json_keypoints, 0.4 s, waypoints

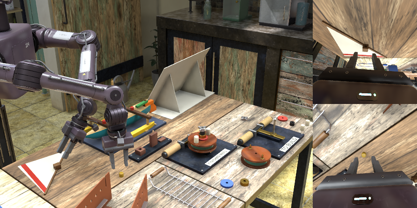R 602 -256 858, 0 0 -100, -88 -48 0, 40. L 356 -218 864, -43 -44 -79, 71 -70 0, 43. Base. Camera 976 -1449 1677, -17 89 -42, 98 17 -3
{"right": {"points": [601.5, -255.6, 978.2, 627.9, -241.6, 858.2, 575.5, -270.5, 858.3]}, "left": {"points": [407.3, -165.0, 958.9, 378.3, -239.7, 864.1, 333.1, -195.3, 864.1]}, "base": [0.0, 0.0, 0.000]}

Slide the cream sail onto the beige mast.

{"right": {"points": [601.4, -255.4, 978.3, 627.7, -241.3, 858.3, 575.2, -270.0, 858.4]}, "left": {"points": [388.9, -185.1, 918.9, 360.6, -260.0, 824.1, 314.9, -216.1, 824.2]}, "base": [0.1, 0.2, 0.000]}
